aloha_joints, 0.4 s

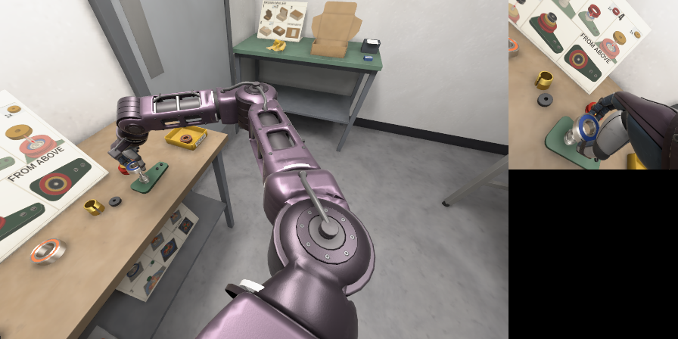R joints 91 54 -92 96 68 -58 39, 583 -212 84, 0 0 -100, 98 17 0, 40, tips 13 12 104, 20 65 105, 5 64 105, -9 36 47, -18 35 43. Torso joints 615. Base. Camera 92 -71 475, 34 -58 -74, -86 -51 0
[1.589, 0.936, -1.609, 1.672, 1.191, -1.014, 0.678, 0.50, 0.013, 0.012, 0.104, 0.020, 0.065, 0.105, 0.005, 0.064, 0.105, -0.009, 0.036, 0.047, -0.018, 0.035, 0.043, 0.615, 0.000, 0.000, 0.000]

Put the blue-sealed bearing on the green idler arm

[1.583, 0.939, -1.610, 1.678, 1.183, -1.008, 0.685, 0.31, 0.015, 0.036, 0.099, 0.019, 0.054, 0.103, 0.005, 0.052, 0.102, -0.009, 0.036, 0.047, -0.018, 0.035, 0.043, 0.615, 0.000, 0.000, 0.000]
